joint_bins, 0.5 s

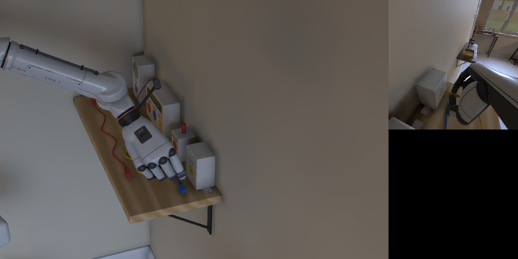R joints 32 7 108 -64 48 104, 547 -424 37, 42 -16 -89, -30 -95 3, 0, tips 26 51 154, 27 80 156, 9 64 89, -15 61 79, -32 59 72. Torso joints 308. Base. Camera -364 -1525 1050, 56 64 -52, 76 -65 1

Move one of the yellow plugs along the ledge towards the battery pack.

130 121 136 129 133 123 1 128 128 128 128 128 128 128 128 128 128 128 128 128 128 128 128 128 128 128
